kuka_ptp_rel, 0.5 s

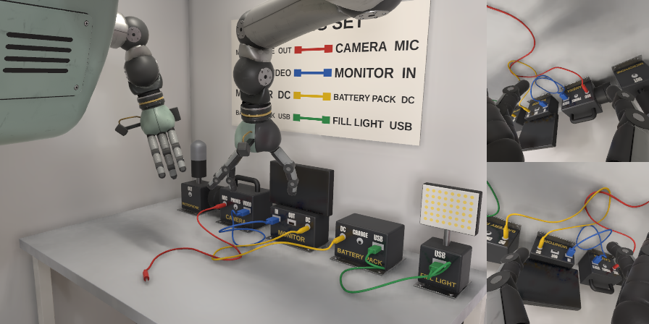R joints 89 15 -98 78 -74 -10 50, 633 -49 164, 22 3 -98, -20 98 -2, 107, tips 0 -64 145, 23 101 131, 0 61 147, -23 101 131. L joints 94 35 -106 76 -63 8 -7, 667 204 176, 16 -19 -97, 77 63 0, 107, tips 0 64 146, 23 -102 129, 0 -61 147, -23 -103 129. Torso joints 858. Base. Camera -186 -431 395, 87 45 -20, 46 -89 0

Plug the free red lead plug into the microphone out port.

R: PTP_REL {A1 0.45, A2 -3.33, A3 -3.36, A4 3.40, A5 1.12, A6 2.08, A7 0.63}
R: GRIP(75.4)
R: SET_thumb({thumb_x 0.0, thumb_y 9.6, thumb_z -0.3})
R: SET_middle({middle_x 0.0, middle_y -17.4, middle_z -6.0})
L: PTP_REL {A1 -0.69, A2 -0.41, A3 -0.28, A4 -0.93, A5 0.65, A6 -0.02, A7 -0.46}
L: GRIP(75.3)
L: SET_thumb({thumb_x 0.0, thumb_y -9.0, thumb_z -0.2})
L: SET_middle({middle_x 0.0, middle_y 16.5, middle_z 0.0})
SET_torso({t1 6.1})
